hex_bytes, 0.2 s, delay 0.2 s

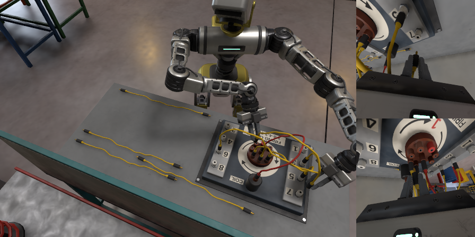R 283 846 513, 20 76 -62, 95 0 30, 15. L 449 847 306, -52 83 -21, 38 0 -92, 15. Base. Camera 1033, -4 80 59, 100 5 0

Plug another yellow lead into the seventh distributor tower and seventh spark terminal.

818802821800800800FFF8207FC82B800800800FFF800800800
